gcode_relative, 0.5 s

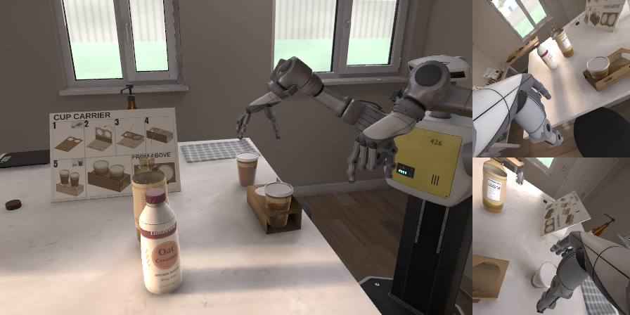R 584 -319 199, 1 0 -100, 73 -69 0, 104, tips 9 -10 133, 25 110 136, 7 112 135, -12 113 131. L 609 118 217, 0 0 -100, -95 30 0, 53, tips 11 -3 134, 16 -98 136, 7 -47 80, -11 -44 71. Base. Camera 1289 545 540, -54 -76 -35, -81 58 -1

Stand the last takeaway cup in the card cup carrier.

T1 G91 G1 X-23.4 Y-55.1 Z2.8 A0.1 B-0.3 C-5.4 S103.7
T2 G91 G1 X-0.1 Y-0.6 Z0.1 A0.0 B0.0 C0.0 S52.7
